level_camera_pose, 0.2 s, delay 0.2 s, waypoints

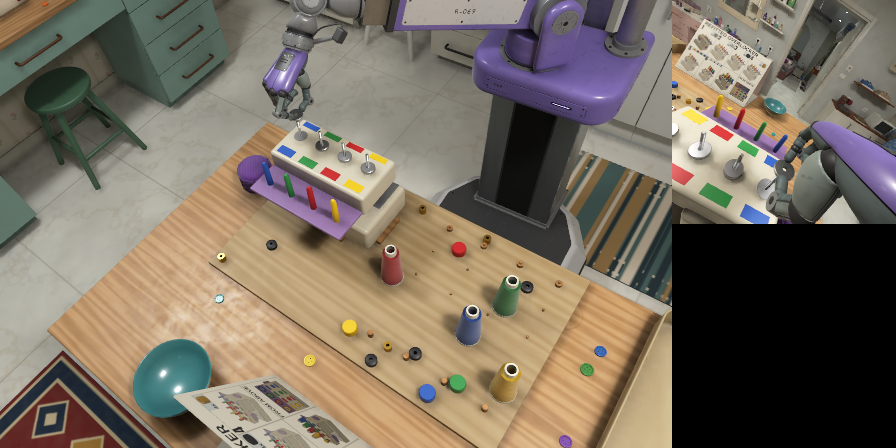R -171 776 831, 6 98 -17, -65 -9 -76, 4, tips 18 30 104, 18 65 105, 7 32 70, -8 28 64, -16 31 56. Base. Camera 1037, -9 81 58, 99 11 0
R457694458506598483435491424004t500500500i500500500m500500500r500500500l500500500 B500500500

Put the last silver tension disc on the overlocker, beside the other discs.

R457695458506598483436491424000t499504498i500494497r500500498l501500501 B500499500
